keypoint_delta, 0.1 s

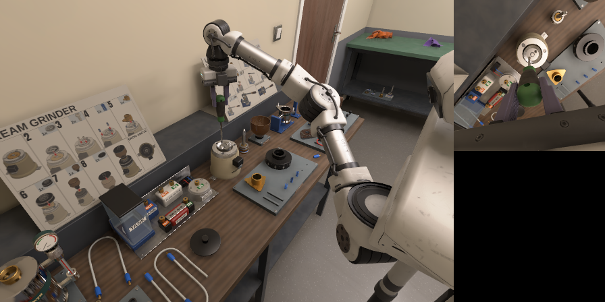R -33 392 794, 0 100 0, 96 0 29, 32. Base. Camera 697, -1 61 79, 100 2 0

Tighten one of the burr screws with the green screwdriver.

R500502500505500500496500498 B500500500
